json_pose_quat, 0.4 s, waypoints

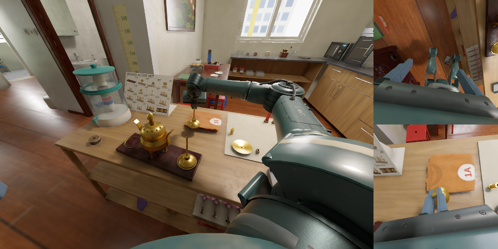R 574 -465 187, 42 -39 -82, -68 -74 0, 8. L 315 159 355, 0 0 -100, 0 -100 0, 110. Base. Head -37 36. Camera 100 -53 518, 65 -49 -59, -60 -80 0
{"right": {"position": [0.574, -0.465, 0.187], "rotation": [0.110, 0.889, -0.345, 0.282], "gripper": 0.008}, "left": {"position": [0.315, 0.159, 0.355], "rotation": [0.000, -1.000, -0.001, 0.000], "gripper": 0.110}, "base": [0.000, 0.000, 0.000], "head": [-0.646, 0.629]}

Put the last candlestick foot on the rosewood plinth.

{"right": {"position": [0.573, -0.464, 0.189], "rotation": [0.110, 0.888, -0.345, 0.283], "gripper": 0.000}, "left": {"position": [0.315, 0.160, 0.356], "rotation": [0.000, -1.000, 0.000, 0.000]}, "base": [0.034, 0.057, 0.000], "head": [-0.644, 0.629]}
